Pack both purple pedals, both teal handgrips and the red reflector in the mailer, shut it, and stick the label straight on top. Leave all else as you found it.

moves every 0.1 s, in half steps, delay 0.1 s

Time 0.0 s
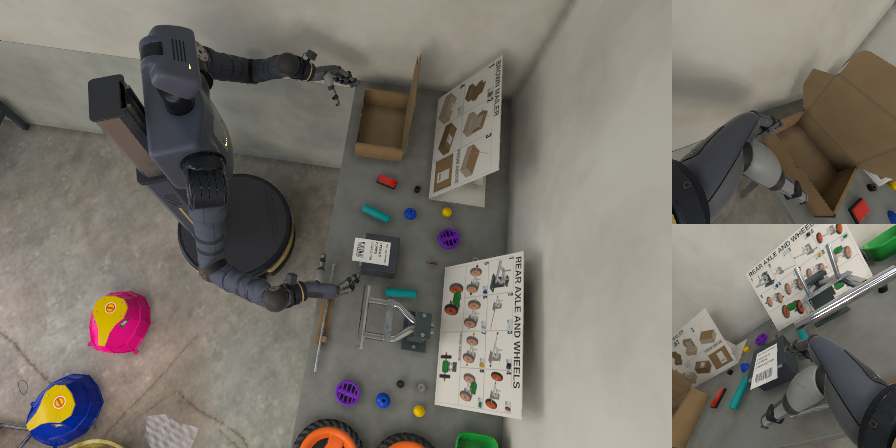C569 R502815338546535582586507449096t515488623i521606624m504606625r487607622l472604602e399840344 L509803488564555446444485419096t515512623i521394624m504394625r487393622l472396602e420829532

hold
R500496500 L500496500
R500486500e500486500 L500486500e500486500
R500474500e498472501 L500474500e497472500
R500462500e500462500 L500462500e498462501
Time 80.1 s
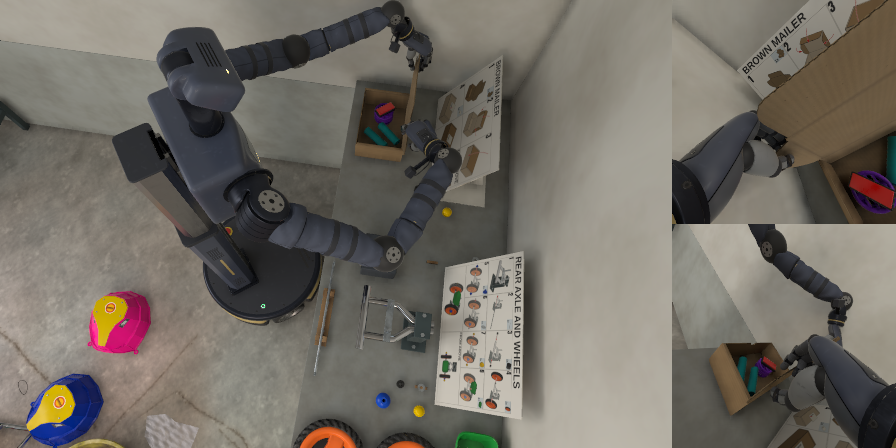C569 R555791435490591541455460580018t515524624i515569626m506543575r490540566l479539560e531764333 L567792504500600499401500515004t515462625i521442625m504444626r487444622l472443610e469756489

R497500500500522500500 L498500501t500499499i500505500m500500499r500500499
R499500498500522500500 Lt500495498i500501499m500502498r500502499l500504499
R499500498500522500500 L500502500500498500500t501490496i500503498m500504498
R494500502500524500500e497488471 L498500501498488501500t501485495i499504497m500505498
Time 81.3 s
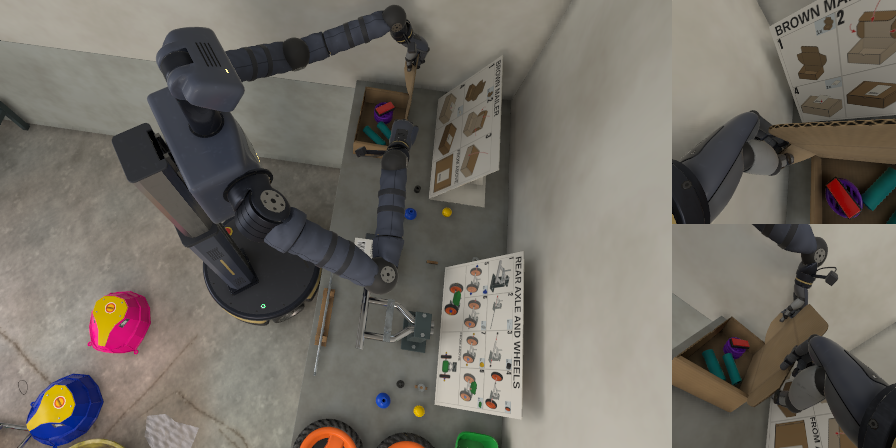C569 R550791437519591537519460590019t513522624i516569626m506543575r490540566l479539560e526764319 L564792504491599488406488467000t515461625i521447624m504447625r488447622l472450609e469758488

R486500520500554497500i499501499 L487502498485450504500
R486502520500554497500t505504499 L486502496483452501500
R487502522502554496500t505505499 L485502495482452500500
R487504522500554494500i499501500 L482504494483452499500
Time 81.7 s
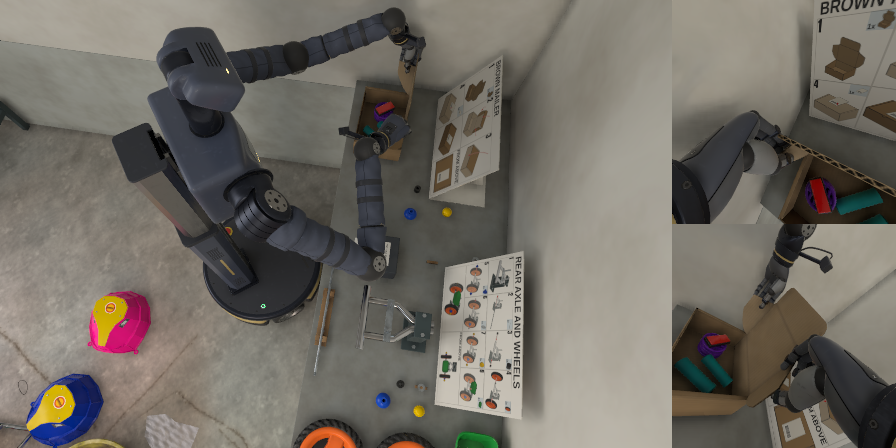C569 R547791441535590526554458573019t514522624i515569625m506543575r490540566l479539560e521779330 L561792503497596473428479434000t515460625i521446625m504447625r488448622l472450609e468760487

R485504523499552493500t502505499i500498500m500500499r500500499 L482504494480452496500
R485506523499552490500t501509498i501493499m500500497r500500497l500500498 L481506493479452491500
R485508523501552489500t501514497i501489497 L479506494480454488500
R481510524501550486500i501490498m500500497r500500497l501500497e464518594 L476508494477456485500e465542506
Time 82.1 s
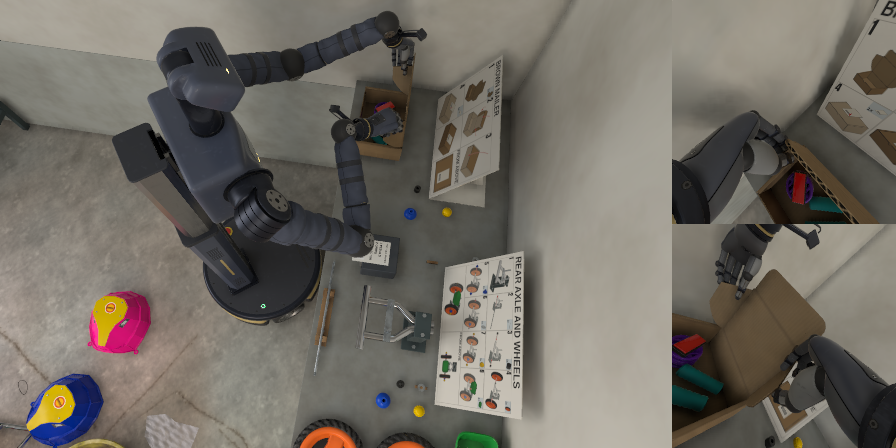C569 R544792445546588513573454551016t514524624i515568625m506544574r490540565l479539559e514788350 L558792502511592463451473417000t516460625i521445625m503446625r488449622l472450609e465767486

R481514524501550483500t503509499i501494499m500500497r500500497e464510591 L474510494476458481500e455542518
R474520522501542473500t503504500i500497500m500500497r500500497l501501497e464508575 L468516496476466475500e437556519
R462530520497530463500t503500500i499500500m500500497r500500497e464510554 L459524501477478464500t498485494i500507498m501505499r500501499e417576507
R454538513496516456500t503498501i499502501m500500497r500500497l500500498 L453532503481488456500e397588496
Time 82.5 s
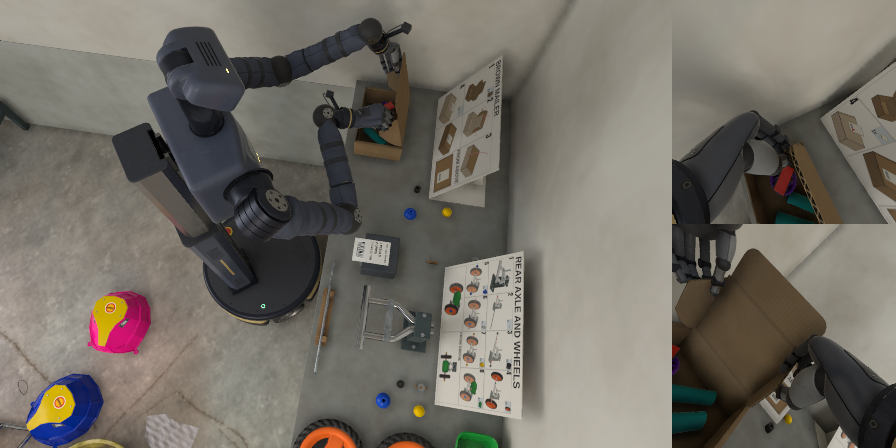C569 R540794449560580497578442523006t512532623i517562624m506544569r490540562l479539556e506791368 L553794501537583457474465410001t517461625i521445625m503446625r488449621l472450609e455777489

R454546508493504451500t503497501i499503501r500501499l500501499e459524511 L451538505487498451500
R459552504490498451500t503497501i499504501m500501500e448534497 L456544506491506450500
R463554503487494451500m500500502r500501502l500500502e449532493 L460546508493508448500
R467552502487492456500t503498500i500502500m500500503e461524494 L467544507495506451500
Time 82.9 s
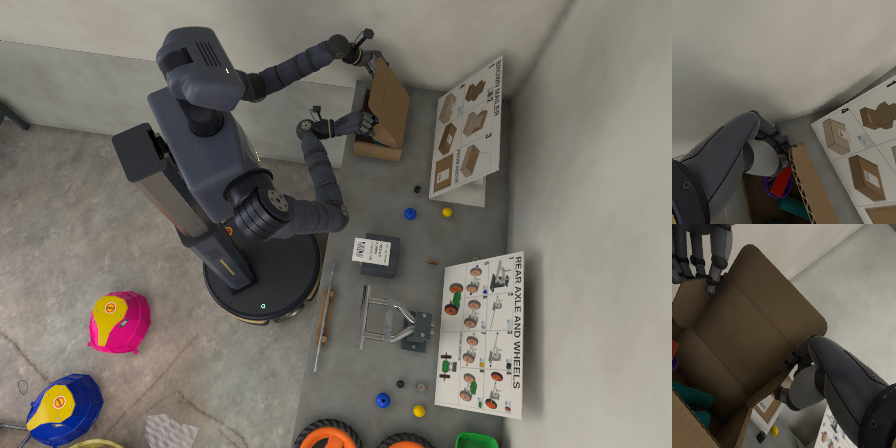C569 R530803451587549490550417524012t513528624i515565625m507544567r490541560l479541554e497797371 L543802502566558452463469412000t517461625i521445625m504445626r488448621l472450609e431795487

R477544501489494465500t502498500i500502500m500500503r500500503l500499503e466518494 L474538506499506459500
R489530496480486480500m500500503e489512475 L483526504499504472500
R496514493465472496500t502498501i500502501r499500502l500500502 Lt497485495m500506498r500501500
R501502489454462505500t502498501i500502500m500500503r499500502l500500502
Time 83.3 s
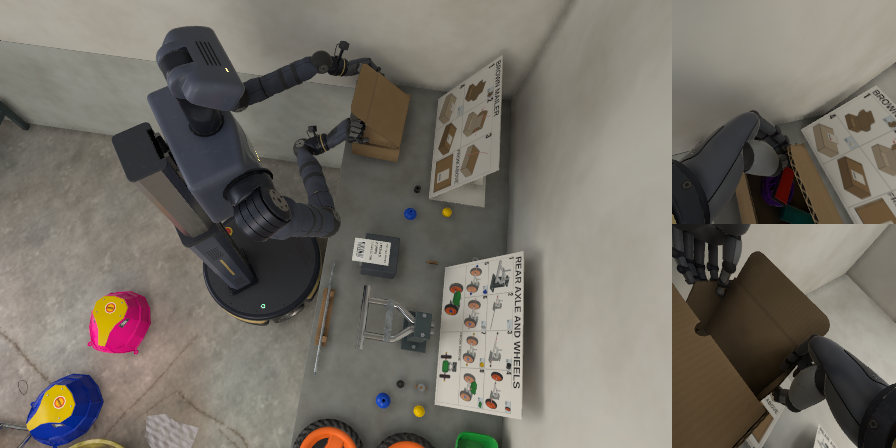C569 R526810451596528493529411536015t513526624i515568625m507544570r491541563l479540557e491801369 L539808503576540449454479414000t516460625i521445625m504446626r488448621l472450609e415802482

R504498489450458509500i500501500m499500503r500500502
R502498493461466507500m499500504r500500502
R500498497483482504500l500500501
Rm500501503
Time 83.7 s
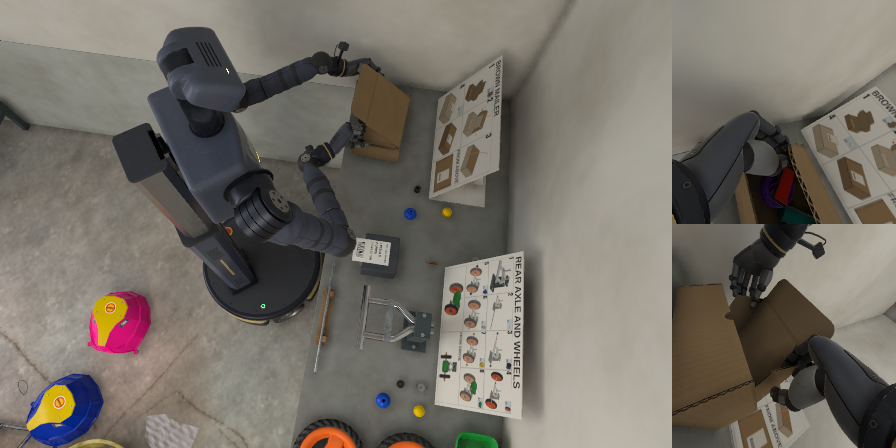C569 R526811450594532509517430569018t515524625i515569625m506543574r490541565l478540559e502798353 L539808503577540450454480414000t516461625i521445625m503446626r487447622l472450609e415802482

hold
Rm500501501
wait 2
R502498499m500500499
hold
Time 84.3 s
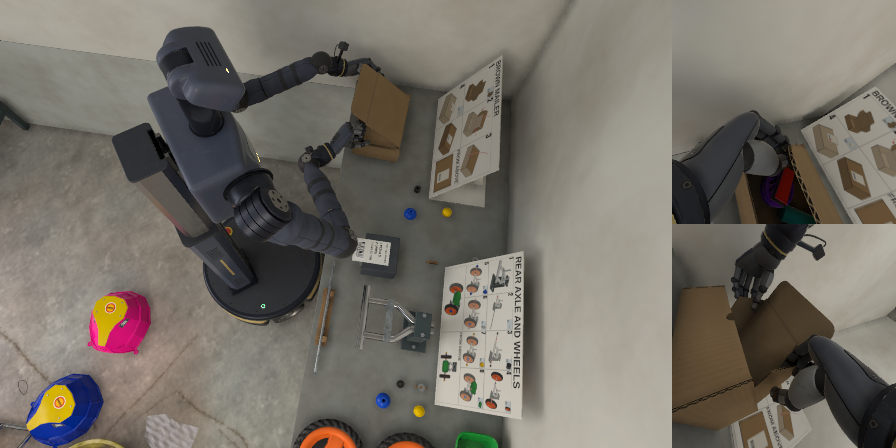C569 R526811450594533511516431571018t515524625i515570625m506544576r490541566l478540559e503797352 L539808503577540450454480414000t516461625i521445625m503446626r487447622l472450609e415802482

R503500500
Lt497485495i499506498m501507497
hold
R497498500 Lt498489496i500504498m501505497
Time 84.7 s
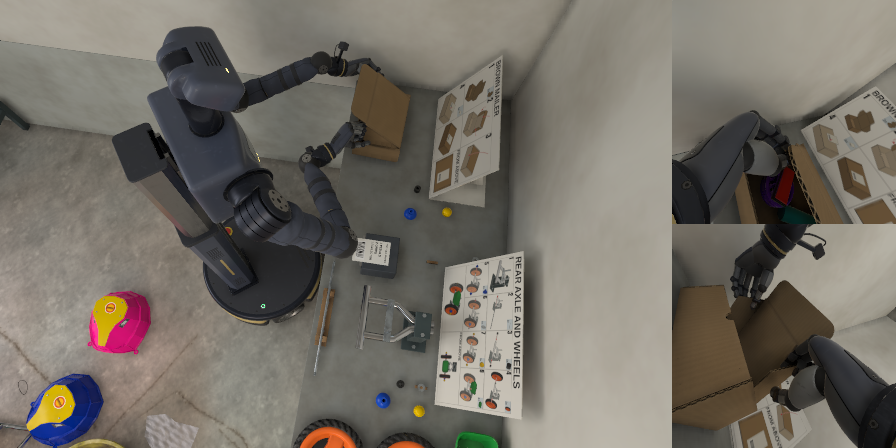C569 R526811450594533511516431571018t515524625i515569625m506544575r490541566l478540559e503797351 L539808503577540450454480414000t516461625i521445625m504446626r487447622l472450609e415802482

R487490503 Lt499496498i500502499m500502499r500501500
R474480504m500499499 Lt500501500i500499500m499499500r500499500l500499500
R461472497498500501500e495504504 L498498501500502500500t500502500i500497500m499497500r500498500l500497500
R458468481499496508500e502502487 Lt500503500i500496500m500496500r500496500l500496500
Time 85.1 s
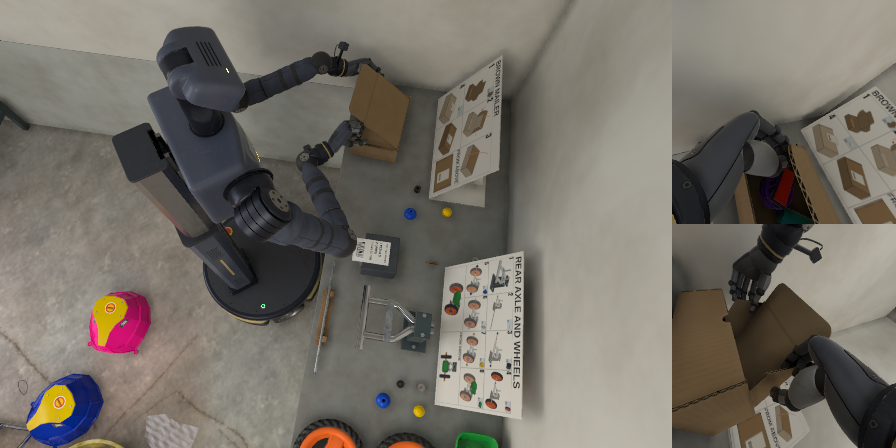C569 R524808451594533511516431571018t515524625i515569625m506544575r490541566l478540559e502798352 L539808503577540449454480414002t516462625i521446625m504445626r487447622l472450609e415802482

R482474455502482527500e525486434 Lt500504500i500495500m500496500r500496500l500495500
R520484431505470546500e551458383 L497498497t500510500i500488501m500489500r500487499l499486500
R561494433504466551500m500501501e565428369 L489488499t500510499m501488499r500488500
R591504449505468549500e564408380 L474478504i500493500m501492499l499488500
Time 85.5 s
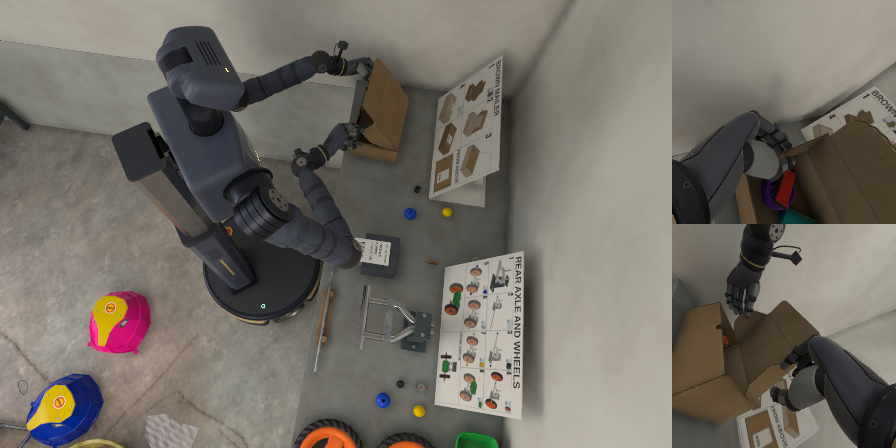C569 R520804442583551522521434572017t515524625i515569625m506543574r490541566l478540559e508794339 L538808503576540449453480414014t515467625i521439625m503439626r487440622l472443609e415802483

R606510473504472544500e556406408 L457468511499500498500l501493500
R610514493502474540500e546416443 L439460515502502499500
R608516516502474540500e541430481 L423458508517510499500m500501500
R604520535504474541500e544440518 L412456496531522497500l500499500
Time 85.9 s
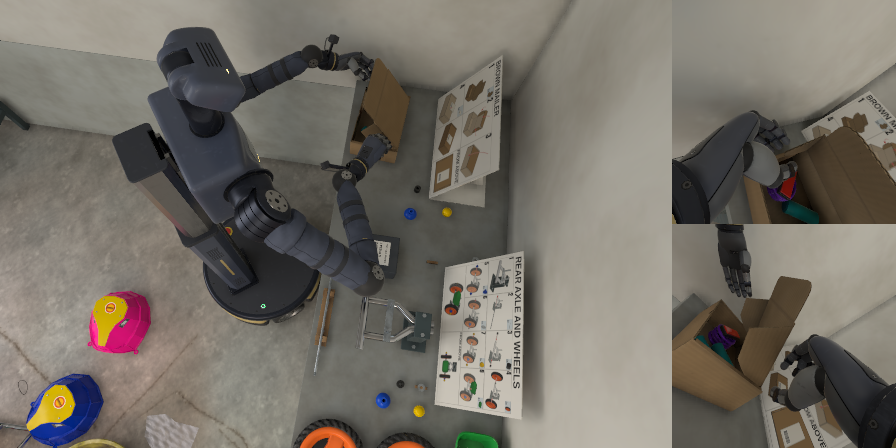C569 R540807436555574539525440576018t515524625i515569625m506544575r490541566l478540559e520775319 L529801505576540449453480414028t516474624i521432625m504431625r487431622l473430609e406801486

R594528554505474543500e550446552 L419452479546532495500
R580538569505474543500 L439448468556538495500
R563544575502474540500 L465446459560540496500
R549546574503476534500 L487444451560540496500
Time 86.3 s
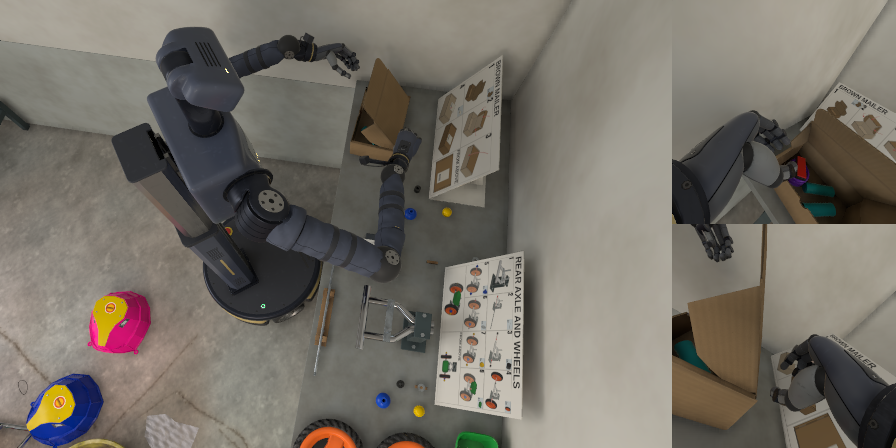C569 R559813447520584550528446579018t515524625i515569625m506544575r490541566l478540559e530763329 L512791501567555450435509424028t516475624i521432625m504432625r487431622l473429609e387792496

R531536561502484524500 L502444441559540495500
R511522543500492513500 L514444433559540495500
R501510523 L522446427559542495500
L525448424560542496500
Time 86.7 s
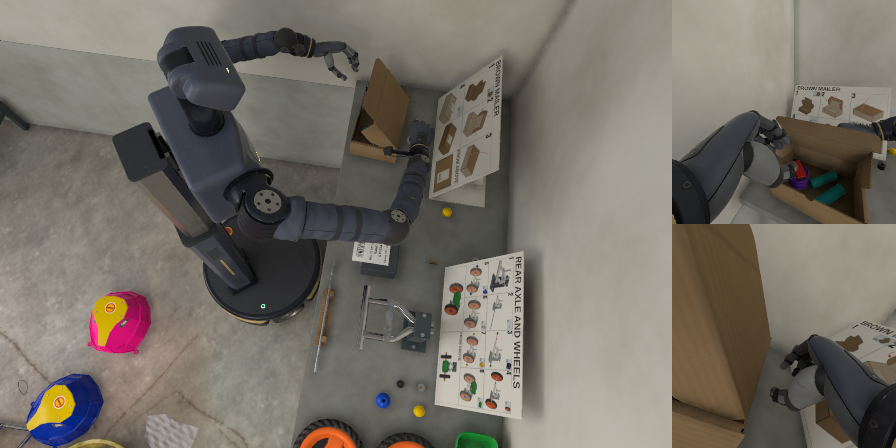C569 R565821460497585552528450582018t515524625i515569625m506544575r490541566l478540559e534757350 L511780489555574461418539458028t515475624i521432625m504432625r487431622l473429609e389782508

L527450424559540495500
L528454429556536495500
L524468445543528495500
L519484463529520497500
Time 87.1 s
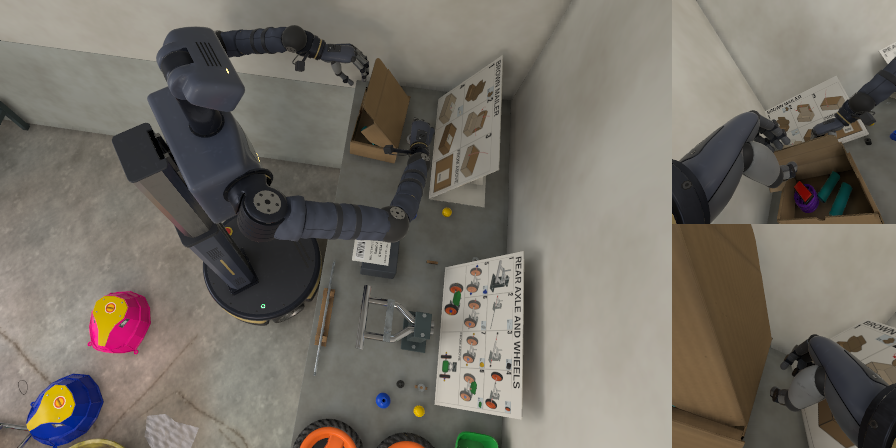C569 R565821461497585552528451582018t515524625i515569625m506544575r490541566l478540559e534758351 L517769474549585482414550505028t516475624i521432625m504432625r487431622l473429609e406775514

L510496481513510500500
hold
hold
hold
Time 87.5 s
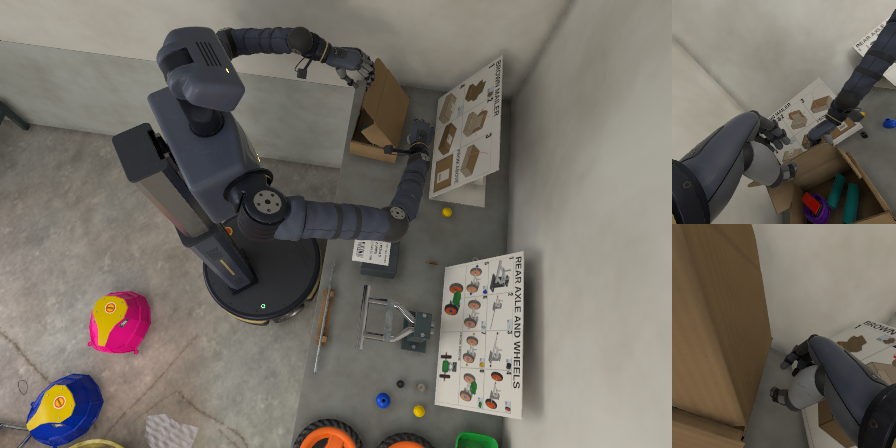C569 R565821461497585552528451582018t515524625i515569625m506544575r490541566l478540559e534758351 L519768469548587489415550520028t516475624i521432625m504432625r487431622l473429609e413774515

hold
L500498500
R498502501
hold
hold
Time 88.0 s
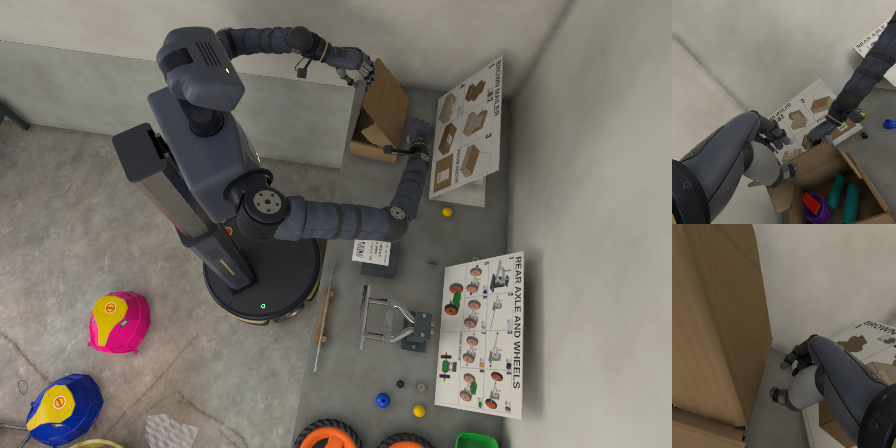C569 R565822461497585552528451582018t515524625i515569625m506544575r490541566l478540559e534758351 L519767469549587489415550519028t516475624i521432625m504432625r487431622l473429609e413774515

hold
R492502499 L503508497500502500500t499496500i500505500m500505500r500505500l500505500
R485506497500502500500 L507518496500504500500
R483506496500504500500 L510520497500504500500i500505500m500505500r500506500l500505500
R485506497 L510520497500504500500t500497500i500505500m500505500r500506500l500505500
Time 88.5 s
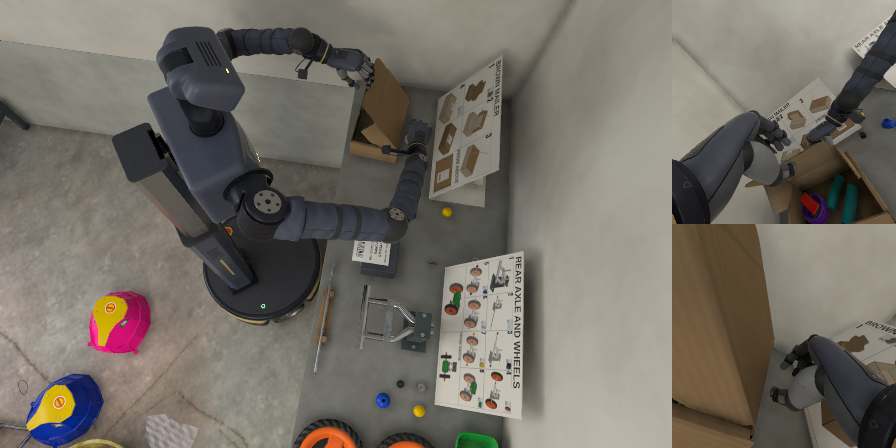C569 R563822461497585552529451582018t515524625i515569625m506544575r490541566l478540559e534759350 L520769469548587488416550520022t515472624i521435625m504435625r487435622l473433609e413774514

R489506499500502500500 L510520497t500497500i500505500m500505500r500506500l500505500
R492504499 L510518497t500497500i500505500m500505500r500506500l500505500
R494502500 L507510499t500496500i500505500m500505500r500506500l500505500
L500506500502500499500t500496500i500505500m500505500r500506500l500505500
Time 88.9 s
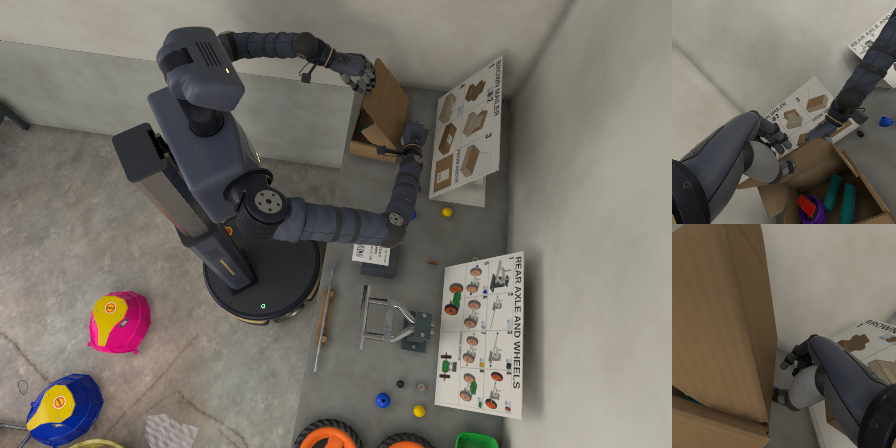C569 R561824461498585552530451582018t515524625i515569625m506544575r490541566l478540559e533761348 L522774468548587487416550522013t515469624i521441625m504441625r487442622l473439609e413776513

L484512503498500491500t500496500i500505500m500505500r500505500l500505500
L470524507494500481500t500496500i500506500m500505500l500505500
L458540512492500472500t500496501r500501499l500504500
L451554513491500465500t500496500m500500499
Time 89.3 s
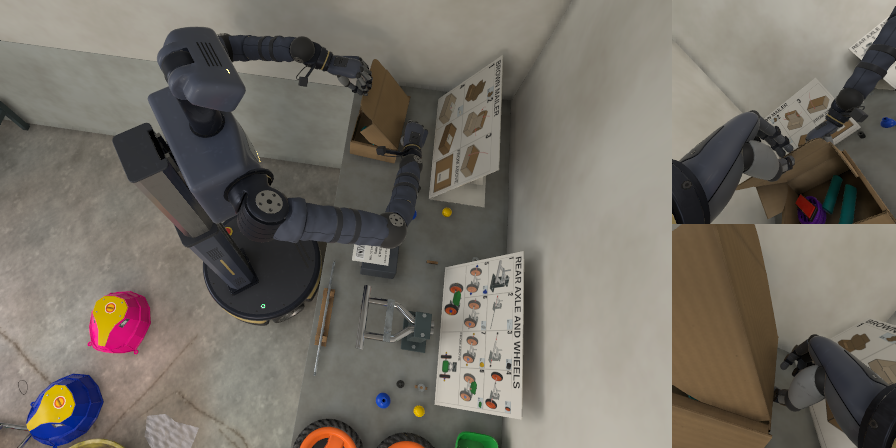C569 R561824461498585552530451582018t515524625i515569625m506544575r490541566l478540559e533761348 L521776468552584486418554521004t515465624i521446626m504446626r487448622l472444609e406778512

L455564512492500462500t501494498i500505498m500502499r501501499l500505500
L464572510490500461500t502481492i499512495m500506497r501502499
L477578507489500462500t504470485i498518492m500509496r501503499
L485582504490500464500t504467483i498519491m501509495
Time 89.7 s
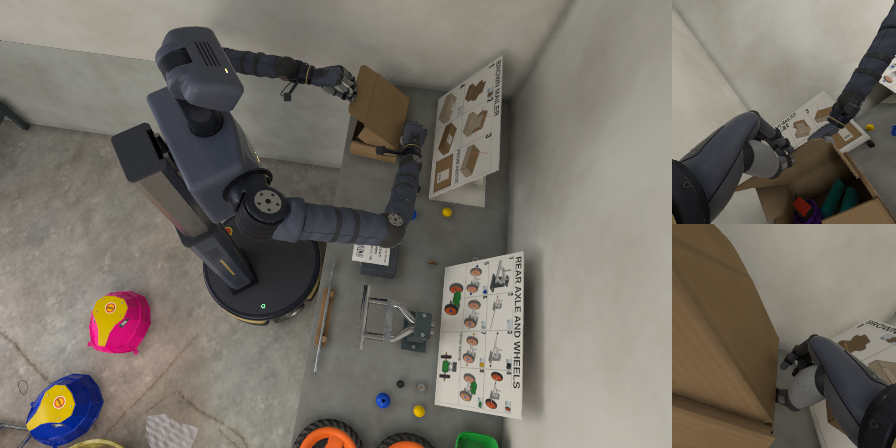C569 R560823461498585552530451582018t515524625i515569625m506544575r490541566l478540559e533761348 L511788471575564480439577516000t515462624i521449626m504448625r488449621l472450609e384781507

Rt502500500 L500582500493500477500i497520490m501510495r500503499
Rt505500500 L519580494
Rt508499500 L541574489
L555566485
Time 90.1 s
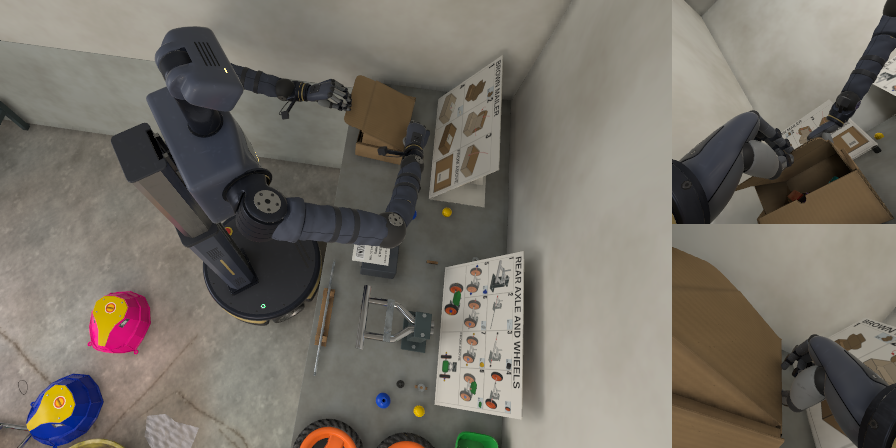C569 R563823460500586552530451582017t507525624i514570625m506544575r490541566l478540559e533761348 L509803471585547477454588512000t515462624i521451625m504450624r488450621l472451609e383785503

Rt511499501i501498500 L560548484
Rt512499501 L551530488
Rt513499501 L517514496
Rt514499501i501498500 L484504506
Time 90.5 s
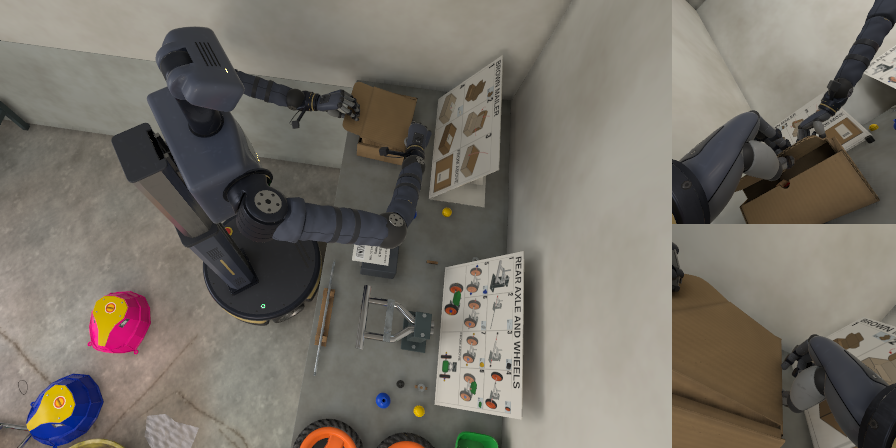C569 R564823459500585552530451581017t507525623i514570625m506544575r490541566l478540559e533761348 L516812469585548477453588512000t515464624i522453624m504452623r488451620l472451609e391790500

Rt515499501i501498500 L458486512501498504500
Rt515499500i501498500 L443468517503498510500
Ri500499500 L442456515507500523500
Rt496500500i499501500 L452450512510500536500
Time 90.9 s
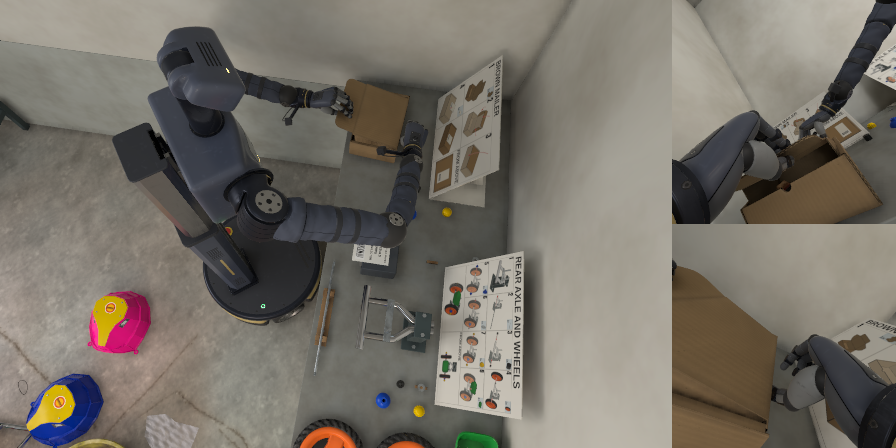C569 R561824461498585552530451582018t522524624i516568625m506544575r490541566l478540559e533761348 L509809472583551479450586513000t515464624i522452625m504451624r488451620l472451609e382786502

Rt491501500i499501500 L479442503511500541500
L507434496511502541500
L530428493510500539500
Rt498500500 L542430491508500538500
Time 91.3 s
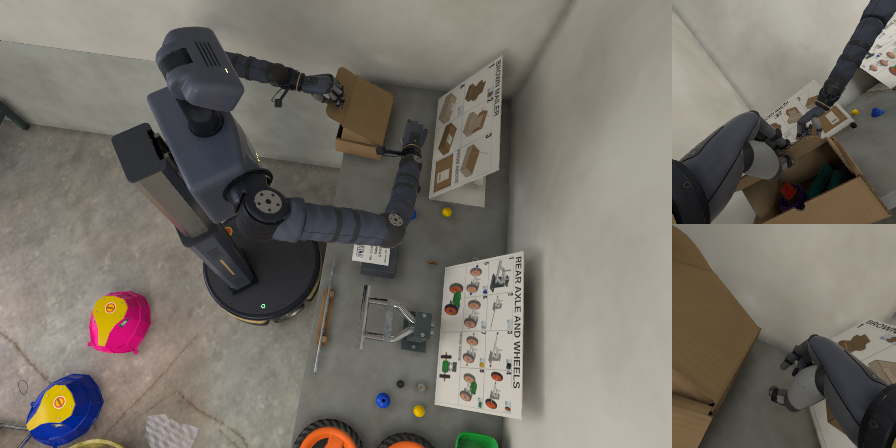C569 R560823461498585552530451582017t517524624i515569625m506544575r490541566l478540559e533761348 L503797473565574483429567519000t515464624i522452625m504451624r488451620l472451609e378777508

L539442490509500529500
L532458491506500519500
L518478493502500509500m501508496r501503499
L504492499
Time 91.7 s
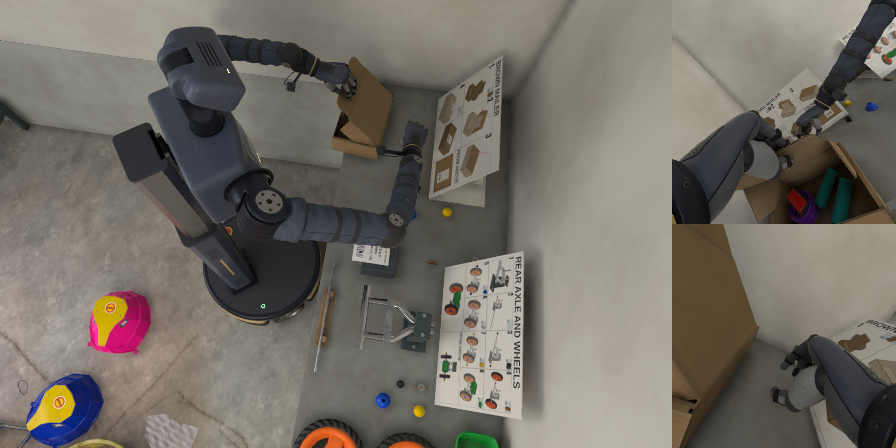C569 R561824461498585552530451582017t515524624i515569625m506544575r490541566l478540559e533761348 L510786471549586487416550522000t515464624i522452625m504451624r488450620l472451609e396776513

hold
hold
R507500502500498500500 L490508503499500493500t504468485i497516493r500502499
R514500504500494500500 L480518507497500484500t504472488i498513494m501507497
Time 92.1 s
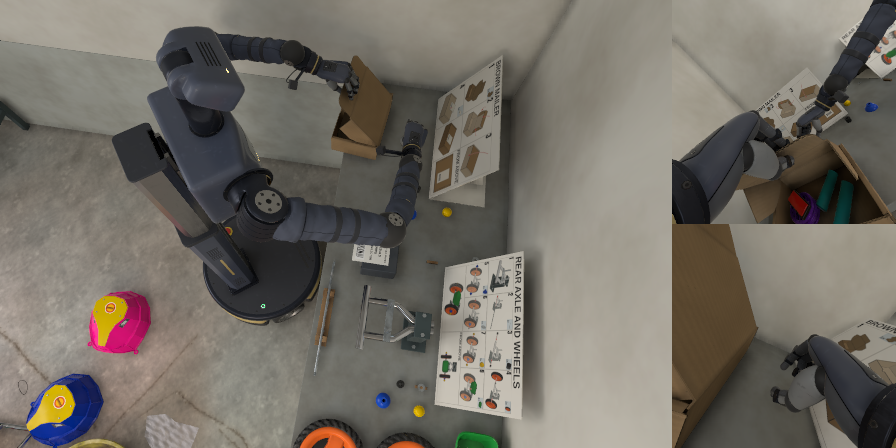C569 R561824461498585552530451582017t515524624i515569625m506544575r490541566l478540559e533761348 L511784471547588488415548522000t515464624i522452625m504451624r488451621l472451609e398776513

R515500505500492500500 L471528509493500477500t503475490i498512495m501506497
R514498507500492500500 L467536510492500472500t503476491i499511495m501505497r500501499
R508500504 L467540510491500471500t503477491i500509496r500501500
R504500499500498500500 L468542509491500471500t502478492m500504498
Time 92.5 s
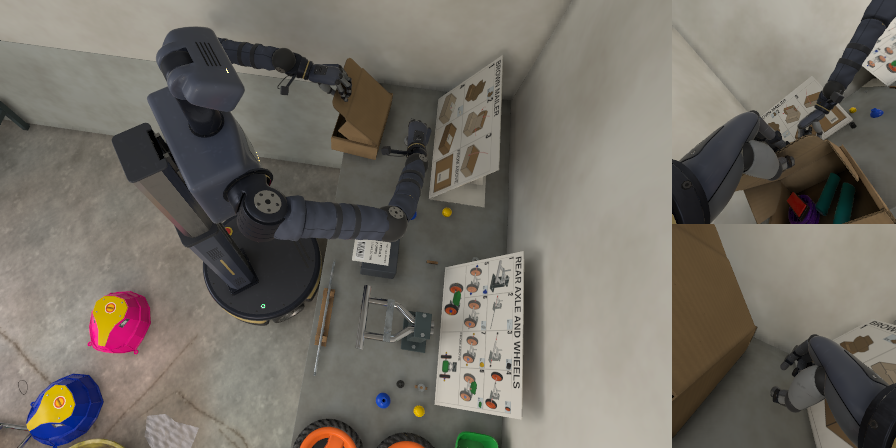C569 R563824462495585552526451583017t515524624i515569625m506544575r490541566l478540559e534759352 L506789472560578484424562520000t515465625i523453625m505452624r488451620l472451609e384776511

L474546506493498470500t502480492i497509496
L480548504493498470500t502481493
L493548501491498471500
L510544497492496472500
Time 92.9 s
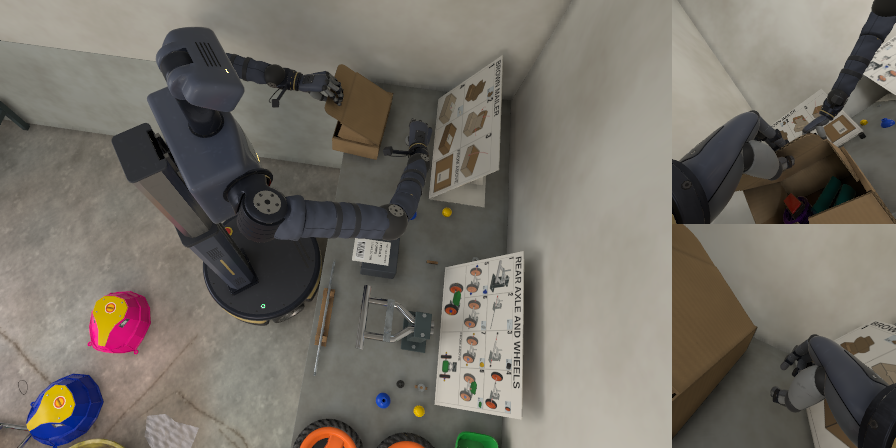C569 R564823462495585552525451583017t515524624i515569625m506544575r490541566l478540559e534759353 L501797474576561480441579515000t515464624i521451625m505451624r488450621l472451609e374777506

L525534489496494480500t502482494
L537522485497494487500
R500500500 L543514482498494491500
L544510484498494494500
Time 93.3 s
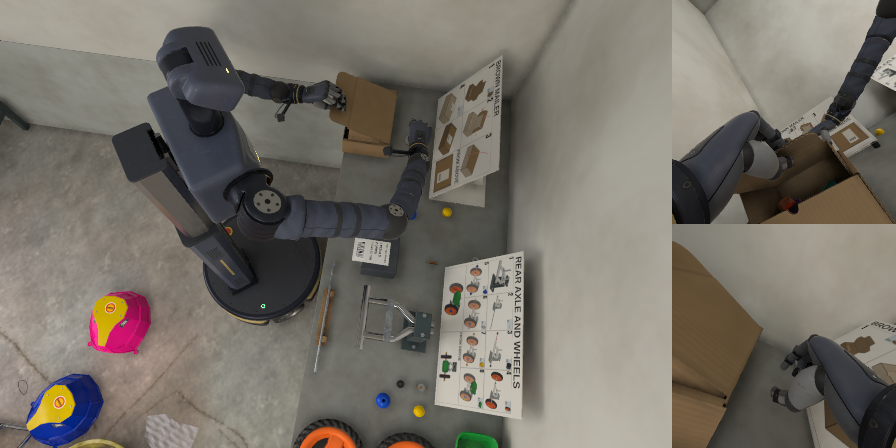C569 R564824462495585552525451583017t515524624i515569625m506544575r490541566l478540559e534759353 L506803472586547481454588510000t515464625i520451625m505451624r488451621l472451609e378786499

L536506487497496497500
L528504489499496498500
L516502494
hold
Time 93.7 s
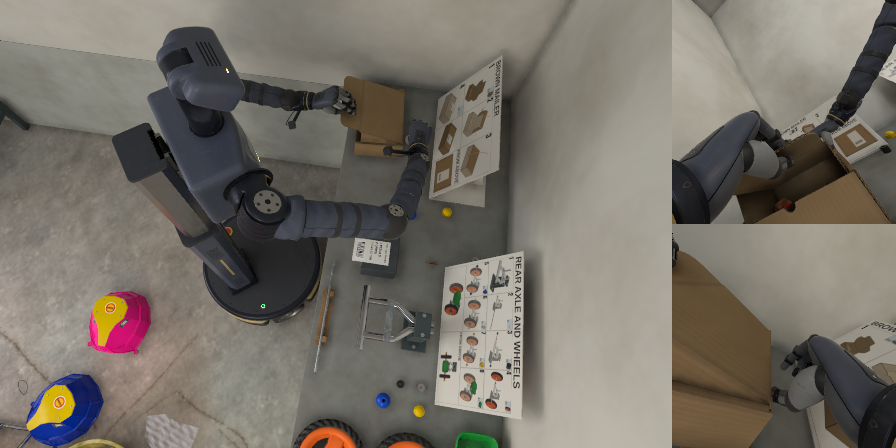C569 R564824462495585552525451583017t515524624i515569625m506544575r490541566l478540559e534759353 L514805469588544483457590507000t515464625i520451625m505451624r488451621l472451609e384794493

hold
hold
R500500513500494500500 L498504501499500490500
R499500524500486500500 L496506501499500480500
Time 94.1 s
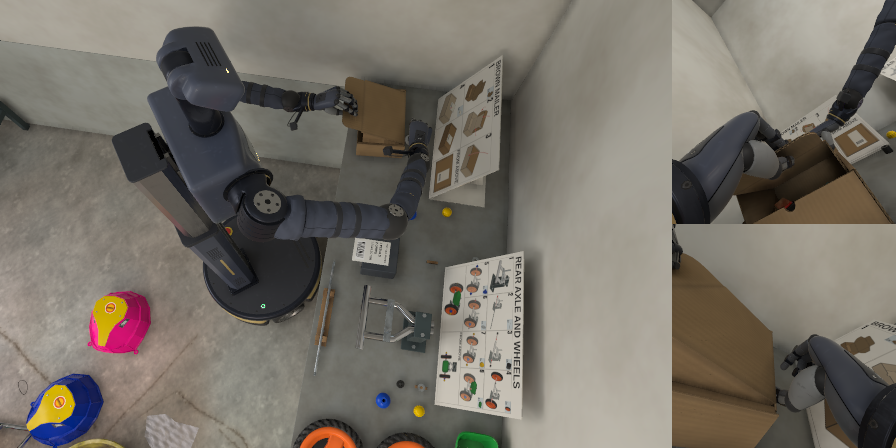C569 R564824462495585552525451583017t515524624i515569625m506544575r490541566l478540559e534759353 L515805469588544484457590507000t515464625i520451625m505451624r488451621l472451609e385794493

R499500527500484500500 L496510501498500473500
R499500524500488500500 L498512501497500469500
R499500514500494500500 L498512501497500466500
L500512500497500466500
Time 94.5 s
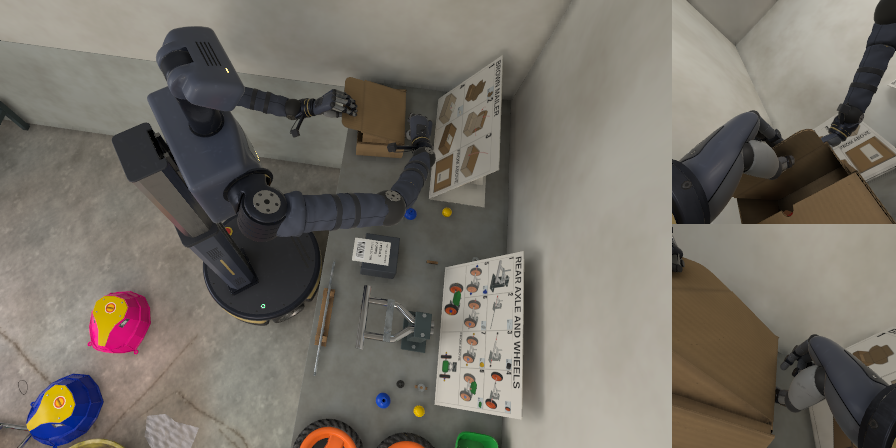C569 R563824468489585551516450585017t515524624i515569625m506544575r490541566l478540559e533758362 L514806469596522483478597505000t515464625i520451625m505451624r488451621l472451609e388796491

R502500499 L502512499497500466500t502483494m500505497l501501499
L502510499497500466500
L506506498497500466500r500502499
L510500499496500464500
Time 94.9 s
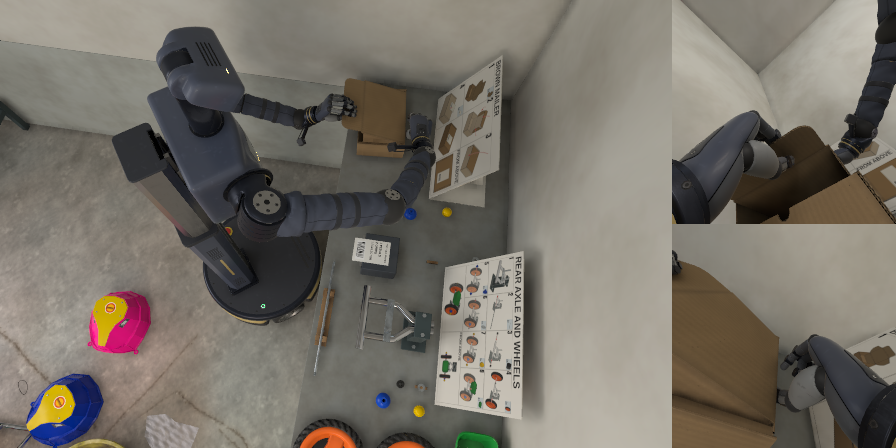C569 R563824468489585551516450585017t515524624i515569625m506544575r490541566l478540559e533758363 L514807469599497483504600504000t515464625i520451625m504451624r488451621l472450609e396801485

L517488499496500464500
L524478498498500467500
Rt503499501 L531464497498500476500
L540454498497500484500
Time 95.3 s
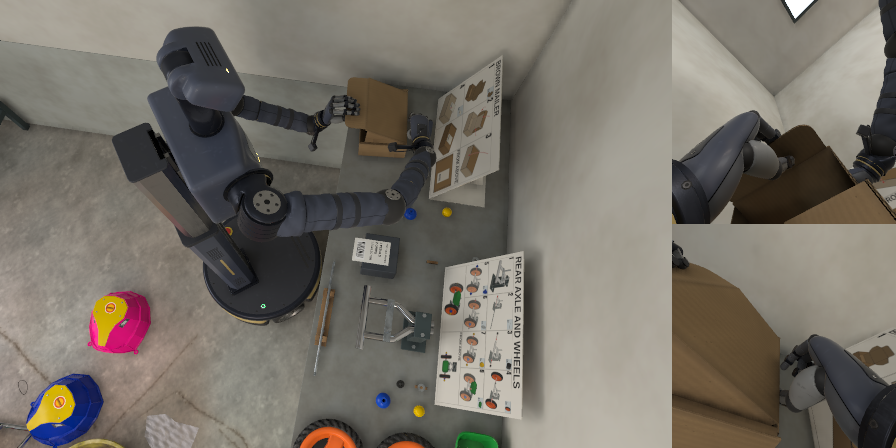C569 R564824468489585551516450585017t512525624i515569625m506544575r490541566l478540559e533758363 L516805469595475483526597502000t515465625i520451625m504451624r487451621l472450609e409804479

Rt505499501 L546452498498500491500
L547456497498500494500
Rt507500500 L544464496
L537474497
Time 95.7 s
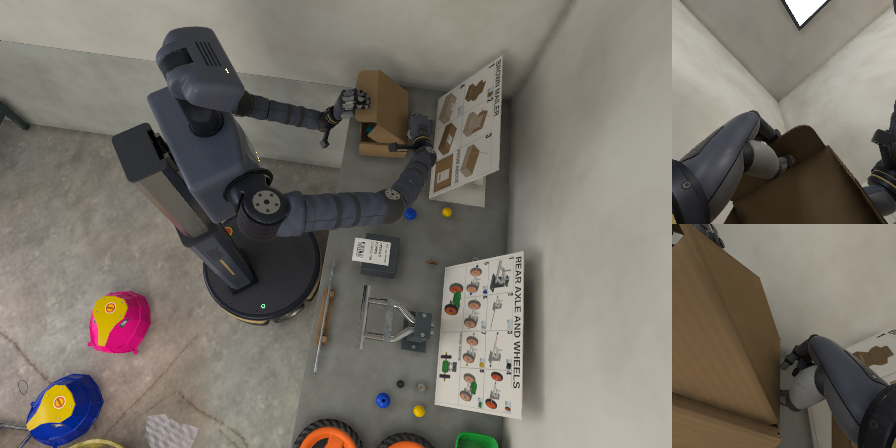C569 R564823468490585551516450585017t512524624i515569625m506544575r490541566l478540559e533758363 L526794468593467483534594501000t515464625i520450625m504451624r487451621l472449609e418803479

Rt508499500 L523488499
hold
Rt508499500 Lt501484495l500501500
L504502499
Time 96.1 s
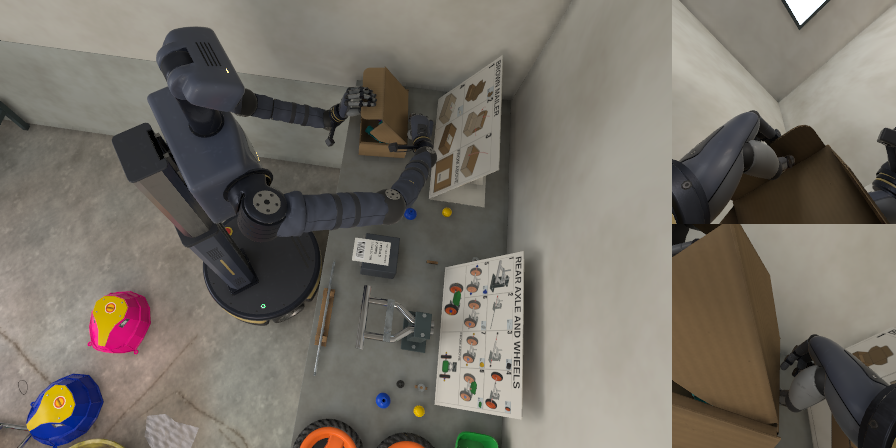C569 R564823468490585551516450585017t513525624i515569625m506544575r490541566l478540559e533758363 L529791468593467483534594501000t515464624i520450625m504451624r487451621l472449609e421803478

Rt509499501 L504502499500500503500t501488496i500508497m500504498
L500500500501500517500t500496499i500503499m500502499r500501500l500501500
L496496501502500533500t500501500i500499500m500499500r500499500l500499500
Rt508499500 L493496501501500538500t500503500i499498500m500498500r500498500l500498500e435492537
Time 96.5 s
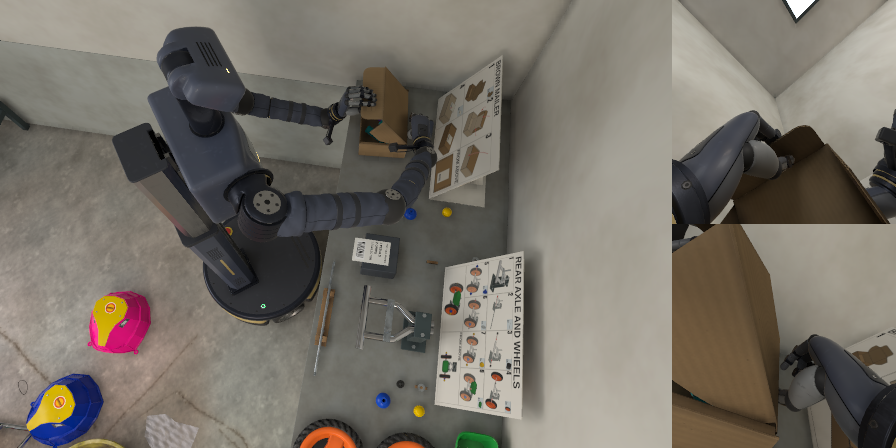C569 R565824468490585551516450585017t514524624i515569625m506544575r490541566l478540559e533758363 L529791468594471483529596502000t515463624i521449626m504450625r487450621l472449610e418803480

L493498501501500538500t500504500i499497500m500497500r500496500l499496500
L493500501503500537500t500504500i500497500m500496500r500496500l500497500
Rt502501500 L493498501503500537500t501509500i500486501m500488500r500491500l501486499
Rt501501500 L494496500503500534500t501505500i501487500m500489500r501492499l501486499
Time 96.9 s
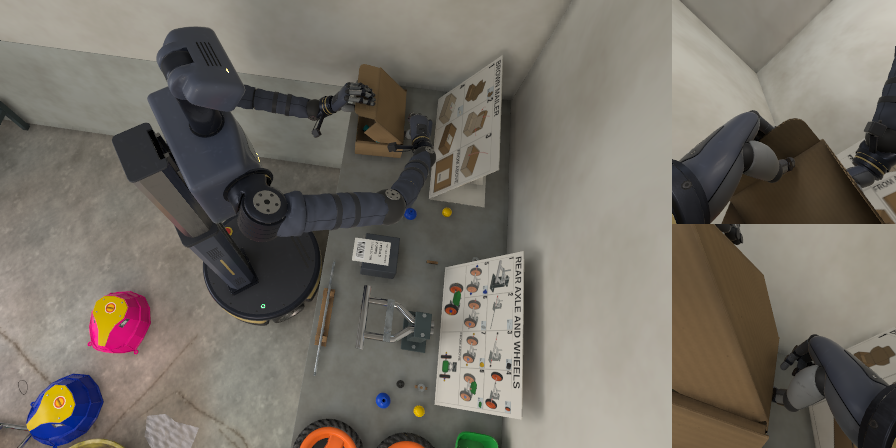C569 R564824468489585551516450585019t521523625i515569625m506544575r490541566l478540559e533758363 L528791468599503483497600504008t514468625i520445626m504445625r487445622l471444610e405801487

Rt500501500 L494494500503500531500i501491499r500491500l501491499
Rt498501500 L492494499502498530500i501498499r500494500l500496500
Rt497501500 L489492499502496530500l500499500
Rt496501500 L473488499502494527500
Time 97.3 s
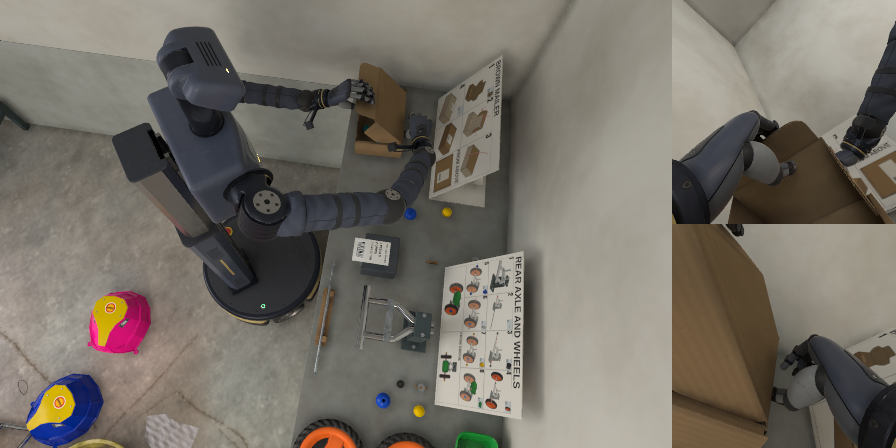C569 R563824468489585551516450585018t520524625i515569625m506544575r490541566l478540559e533758363 L526791468595528484473596505023t515472625i521434625m504435625r487435621l472432609e397798490

Rt496500500 L457482502502494527500
L453480503503494529500
L459480504505494530500
L466484503502494530500
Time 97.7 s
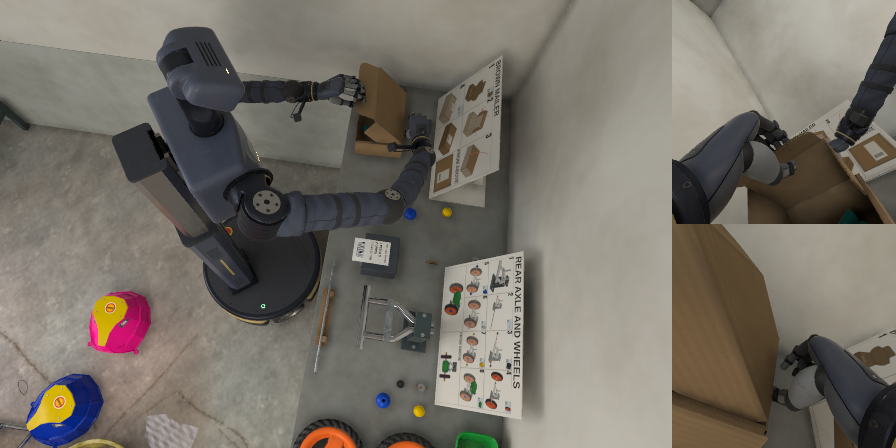C569 R563824468489585551516450585017t516524625i515569625m506544575r490541566l478540559e533758363 L517788469587548489452588506022t515472625i521435625m504435625r487435621l473432609e387799487

L470486502502496527500
L476488502503496521500
L481490503501496517500
L488494502501498510500
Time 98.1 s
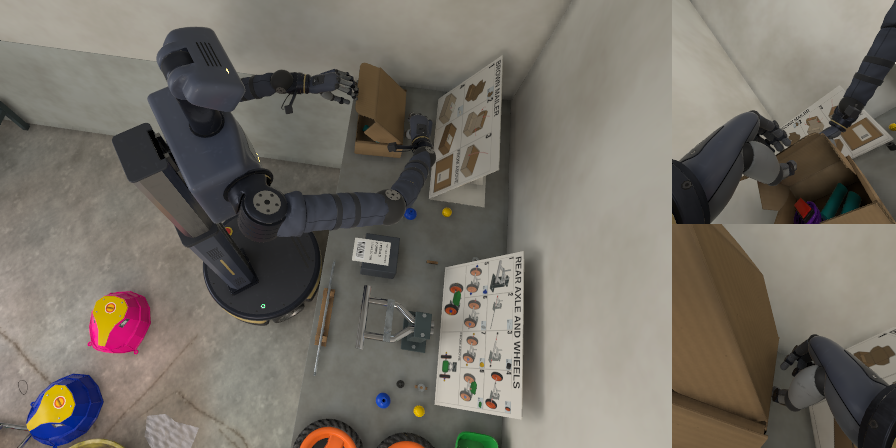C569 R563824468489585551516450585017t515524625i515569625m506544575r490541566l478540559e533758363 L511786469577564493437577505023t515472625i521435625m504435625r487435621l473432609e384800482

hold
hold
hold
R499500498 L503496500500502503500t500494500i500505500m500504500r500504500l500505500
R496500498500502500500 L507492502501502507500
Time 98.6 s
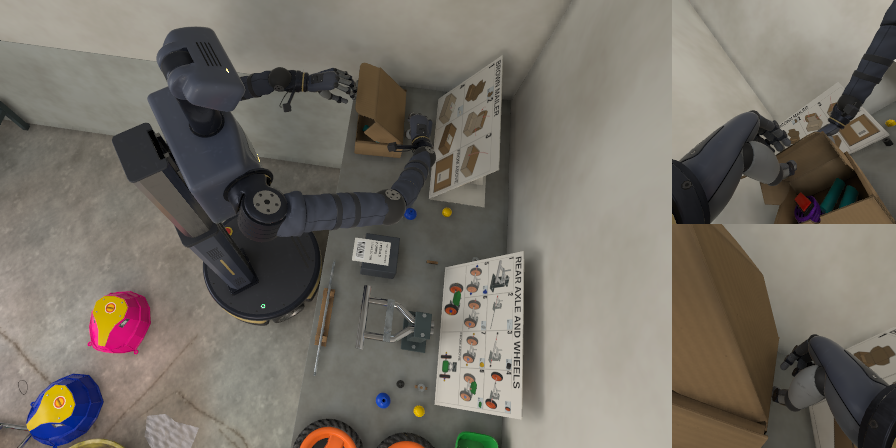C569 R563824468489585551516450585017t515524625i515569625m506544575r490541566l478540559e533758363 L510786470575566494434575505023t515472625i521435625m504435625r487435621l473432609e384801482

R496500498500504500500 L508490504501502507500t500494500i500505500m500504501r500504500l500505500
R497500500500506500500 L508490504500504506500t500495500i500505500m500504500r500504500l500505500
L508492504501504504500t500495500i500505500m500505500r500504500l500505500
L507492502501502504500t500495500i500505500m500506500r500504500l500505500
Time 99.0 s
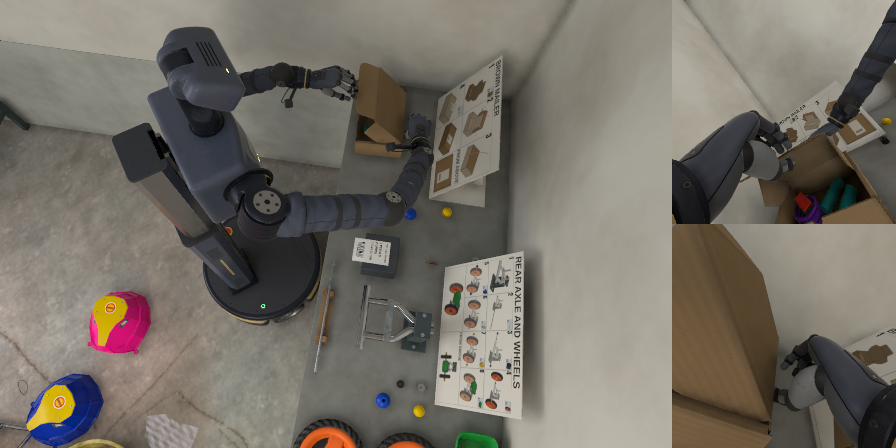C569 R563824468491585552518450585017t515524625i515569625m506544575r490541566l478540559e533758361 L511784470572569492431572507010t515466625i521441626m504440626r487439621l473438609e387799486

L504496502t500495500i500506500m500505500r500504500l500505500
R499500498 Lt499495500i500506500m500505500r500504500l500505500
Lt500496499i500503499m500502500r500506500l500505500
Lt501485494i499509496m501505498l500503500
